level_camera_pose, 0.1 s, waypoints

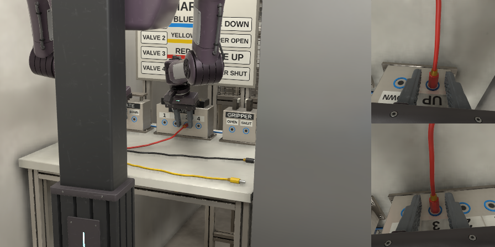R 2 418 1724, 12 95 30, -93 0 37, 34. L -242 416 1822, 11 95 28, -93 0 37, 34. Base. Camera 478, 0 24 97, 100 -1 0
R500605681512595530407500537034 L440604706511595528407500537034 B500500500

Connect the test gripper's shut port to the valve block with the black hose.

R500604681512595529407500538034 L439604706511596528407500537034 B501500500
